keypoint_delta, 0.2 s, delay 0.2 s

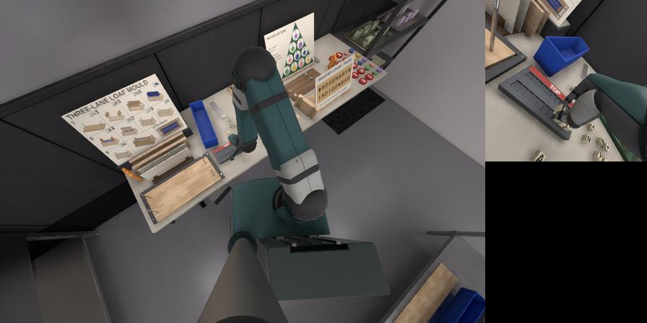R -43 829 424, 4 100 2, -53 0 85, 4, tips 15 33 124, 16 60 125, 7 45 63. Base. Head -3 68. Camera 893, 0 93 37, 100 0 0

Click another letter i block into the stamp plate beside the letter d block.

R502505498495500506500499498t503529487i506471486m500500500 B500500500
